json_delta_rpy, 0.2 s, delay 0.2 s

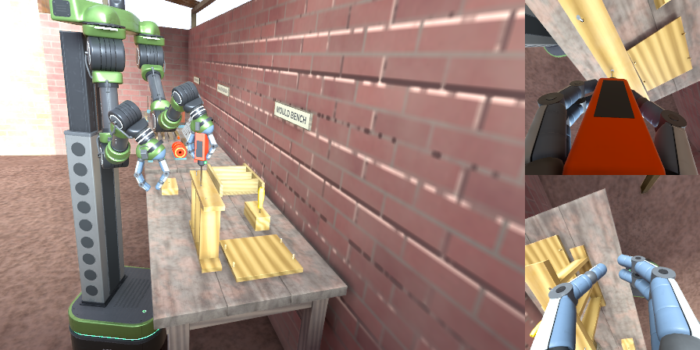R 347 -503 341, 7 -11 -99, -98 -19 -4, 16, tips 0 -17 146, 12 16 147, -12 16 147. L 456 -275 395, 1 1 -100, 97 -25 0, 35, tips 0 26 144, 12 -26 146, -12 -26 146. Base. Camera 720 -1508 745, -2 95 -31, 100 5 8

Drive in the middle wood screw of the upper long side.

{"right": {"grip": 0.13}, "left": {"position": {"x": 0.0, "y": 0.0, "z": -0.7}, "grip": 0.16}}
